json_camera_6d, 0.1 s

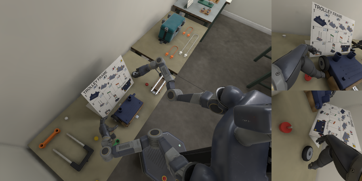R 22 -159 1193, -52 -2 85, -70 59 -41, 88, tips 15 -5 124, 24 98 126, 7 98 125, -10 41 66, -22 39 60. L -176 227 939, 36 -29 89, 81 58 -14, 82, tips 15 2 125, 23 -95 126, 6 -95 126, -10 -40 66, -22 -40 59. Base. Camera 1016, 10 -49 -87
{"right": {"position": [0.022, -0.159, 1.193], "rotation": [0.490, 0.810, 0.323, -0.697, 0.586, -0.414], "gripper": 0.088, "thumb": [0.015, -0.005, 0.124], "index": [0.024, 0.098, 0.126], "middle": [0.007, 0.098, 0.125], "ring": [-0.010, 0.041, 0.066], "little": [-0.022, 0.039, 0.060]}, "left": {"position": [-0.176, 0.227, 0.939], "rotation": [0.470, -0.763, -0.444, 0.806, 0.576, -0.136], "gripper": 0.082, "thumb": [0.015, 0.002, 0.125], "index": [0.023, -0.095, 0.126], "middle": [0.006, -0.095, 0.126], "ring": [-0.010, -0.040, 0.066], "little": [-0.022, -0.040, 0.059]}, "base": [0.000, 0.000, 0.000]}

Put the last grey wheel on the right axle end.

{"right": {"position": [0.015, -0.156, 1.209], "rotation": [0.489, 0.811, 0.322, -0.698, 0.585, -0.413], "gripper": 0.088, "thumb": [0.015, -0.004, 0.124], "index": [0.024, 0.098, 0.125], "middle": [0.007, 0.099, 0.125], "ring": [-0.010, 0.041, 0.066], "little": [-0.021, 0.039, 0.060]}, "left": {"position": [-0.177, 0.227, 0.939], "rotation": [0.469, -0.763, -0.445, 0.806, 0.576, -0.136], "gripper": 0.082, "thumb": [0.015, 0.002, 0.125], "index": [0.023, -0.095, 0.126], "middle": [0.006, -0.096, 0.126], "ring": [-0.010, -0.041, 0.065], "little": [-0.021, -0.040, 0.059]}, "base": [0.000, 0.000, 0.000]}
